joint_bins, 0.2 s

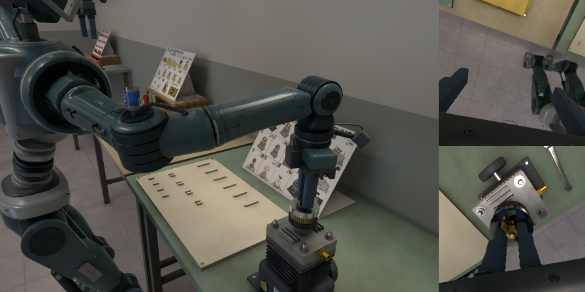R joints 37 87 -26 72 -96 99 -167, 359 -643 261, 1 0 -100, -49 -87 0, 15. L joints 20 136 2 105 140 -100 12, 283 395 512, 0 0 -100, 0 -100 0, 110. Torso joints 432. Base. Camera -95 -960 605, 55 73 -40, 80 -60 0

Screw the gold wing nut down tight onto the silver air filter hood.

128 128 128 128 128 128 128 0 128 128 128 128 128 128 128 255 128 128 128 128
